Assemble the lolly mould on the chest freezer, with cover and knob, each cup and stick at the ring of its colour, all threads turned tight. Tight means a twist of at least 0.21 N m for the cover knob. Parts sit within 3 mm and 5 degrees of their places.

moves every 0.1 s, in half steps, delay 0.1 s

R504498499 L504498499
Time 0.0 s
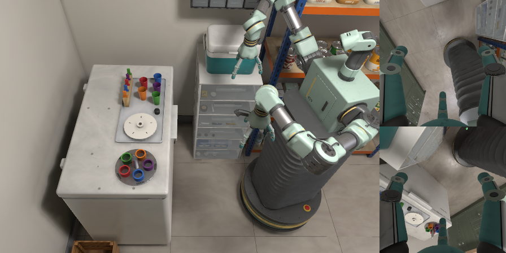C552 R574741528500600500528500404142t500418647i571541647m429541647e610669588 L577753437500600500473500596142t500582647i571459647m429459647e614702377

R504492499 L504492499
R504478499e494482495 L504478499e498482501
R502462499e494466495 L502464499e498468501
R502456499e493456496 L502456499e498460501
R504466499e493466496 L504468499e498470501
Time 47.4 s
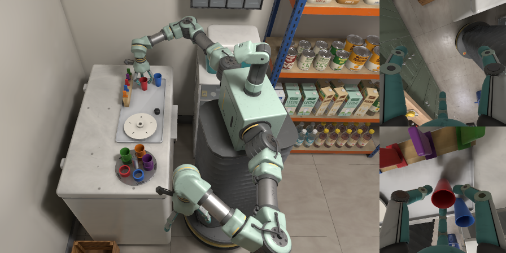C552 R441800564500600499569500572047t500468646i527516647m473516646e507722583 L504746346500600500479500598142t500582647i571459647m429459647e562704309

Rt500504500i496498500m504498500
Rt500502500i500501500m499500500
Rt500502499i495497498m504497498
R502496499t500505498i491495497m509495497
R502484493t500508497i488493495m513493495
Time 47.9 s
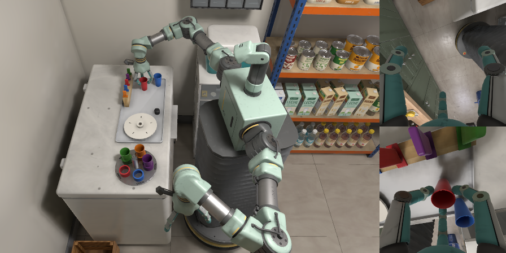C552 R441800564500600499569500572042t500472646i525515647m474515647e507722583 L504746346500600500479500598142t500582647i571459647m429459647e562704309

R501472483m512494496
R499466452
R498468423501498502500e472484481
R496470395500494500500
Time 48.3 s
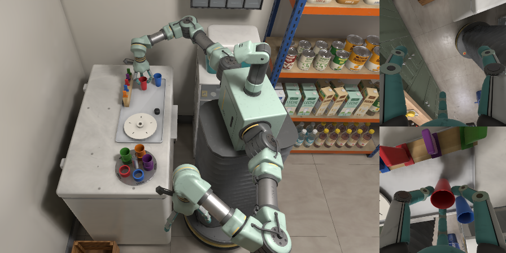C552 R441797561500600499569500572040t500472646i524514646m476514646e506721583 L504746346500600500479500598142t500582647i571459647m429459647e562704309

R495468383500494500500
R495468374500492500500
R497468374500492500500
R497468374500492500500
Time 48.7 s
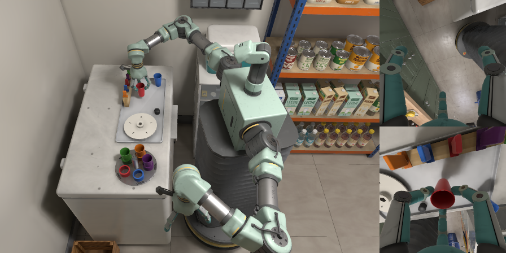C552 R440792541500600500567500574040t500472646i524514646m476514646e499719578 L504746346500600500479500598142t500582647i571459647m429459647e562704309

R497468376500492500500
R495468376500490500500e432476432
R495468376498490501500
R495468376498490501500
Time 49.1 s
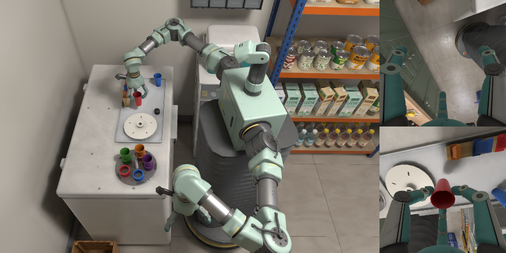C552 R438786519500600500563500578040t500472646i524514646m476514646e488716569 L504746346500600500479500598142t500582647i571459647m429459647e562704309

R495468376498490501500
R495468376500490500500
R495470376500490500500
R495468376500490500500
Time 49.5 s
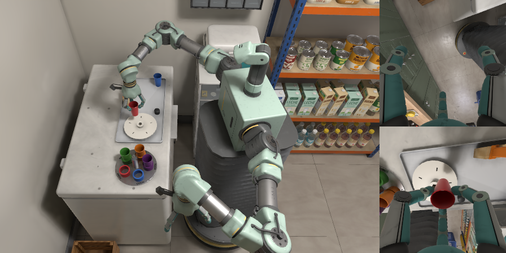C552 R437781497500600500558500582040t500472646i524514646m476514646e477712555 L504746346500600500479500598142t500582647i571459647m429459647e562704309

R493468377498490501500
R495468376498490501500
R496468378498490501500
R495470376500490500500
